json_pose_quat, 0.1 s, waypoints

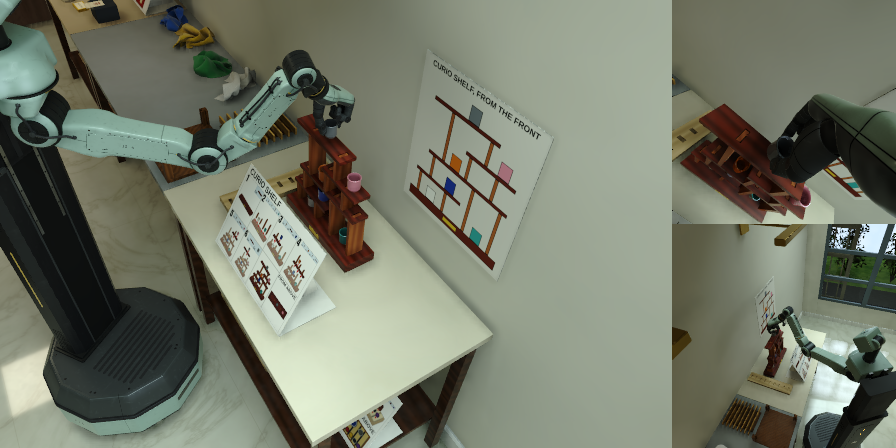R 678 414 1194, -1 0 -100, 46 89 0, 19, tips 20 29 148, 20 81 150, 8 54 75, -14 51 68. Base. Camera 1157 -763 2111, -25 65 -72, 92 39 4
{"arm": {"position": [0.678, 0.414, 1.194], "rotation": [0.004, -0.234, -0.972, -0.001], "gripper": 0.019, "thumb": [0.020, 0.029, 0.148], "index": [0.020, 0.081, 0.150], "middle": [0.008, 0.054, 0.075], "ring": [-0.014, 0.051, 0.068]}, "base": [0.000, 0.000, 0.000]}

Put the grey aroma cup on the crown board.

{"arm": {"position": [0.680, 0.412, 1.190], "rotation": [0.001, -0.238, -0.971, -0.001], "gripper": 0.004, "thumb": [0.020, 0.041, 0.146], "index": [0.022, 0.070, 0.147], "middle": [0.008, 0.054, 0.076], "ring": [-0.013, 0.050, 0.068]}, "base": [0.001, 0.000, -0.001]}
